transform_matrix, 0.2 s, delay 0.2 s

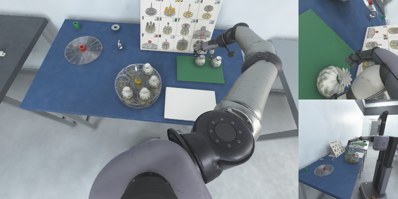R 447 -510 60, 0 0 -100, 62 78 0, 69, tips 12 -2 105, 20 80 106, 5 80 106, -8 34 55. Base. Head -24 67. Camera 104 -27 643, 36 -16 -92, -41 -91 0
matrix: -0.781 0.625 -0.004 0.447 0.625 0.781 -0.001 -0.510 0.002 -0.003 -1.000 0.060; gripper: 0.069; thumb: 0.012 -0.002 0.105; index: 0.020 0.080 0.106; middle: 0.005 0.080 0.106; ring: -0.008 0.034 0.055
base: 0.000 0.000 0.000
head: -0.418 1.171

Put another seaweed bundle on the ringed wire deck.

matrix: -0.780 0.626 -0.002 0.447 0.626 0.780 -0.004 -0.510 0.000 -0.004 -1.000 0.036; gripper: 0.058; thumb: 0.013 0.005 0.105; index: 0.020 0.074 0.106; middle: 0.005 0.073 0.106
